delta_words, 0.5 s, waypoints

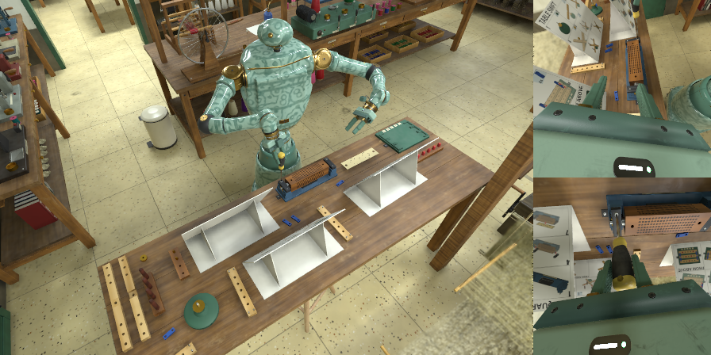R 8 1038 1043, 27 92 -29, 74 0 68, 33. L 361 1007 1198, -68 53 -51, -36 37 86, 52. Base. Camera 1279, -4 74 67, 100 6 0

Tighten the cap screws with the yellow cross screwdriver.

R right 1 up 14 ccw 4 close 18 L right 0 tipaway 0 B500500500
